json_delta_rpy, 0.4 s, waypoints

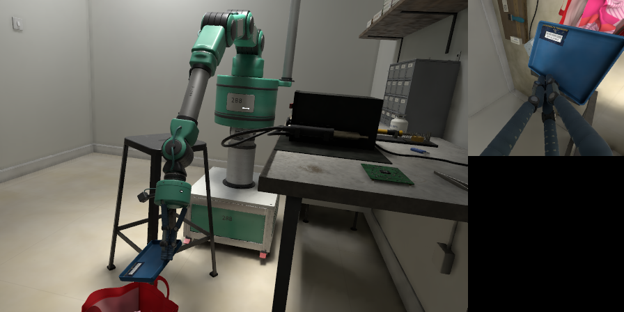R 1062 9 460, 56 15 -82, -53 -69 -49, 4. Camera 1762 312 938, -95 -19 -24, -22 97 8

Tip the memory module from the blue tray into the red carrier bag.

{"arm": {"position": {"x": -0.5, "y": 0.1, "z": -11.1}, "rotation": {"roll": -0.1, "pitch": 0.0, "yaw": 0.0}, "grip": 0.00}}
